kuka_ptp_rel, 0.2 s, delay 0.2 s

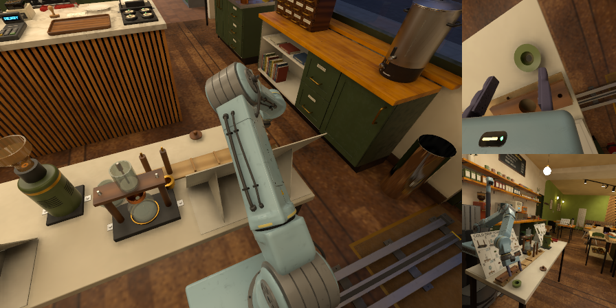R joints -2 56 -43 94 77 40 93, 662 -253 67, 49 -12 -87, -25 -97 -1, 70. Torso joints 458. Base. Camera 13 154 697, 62 -26 -74, -38 -92 0

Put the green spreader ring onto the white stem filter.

; hold
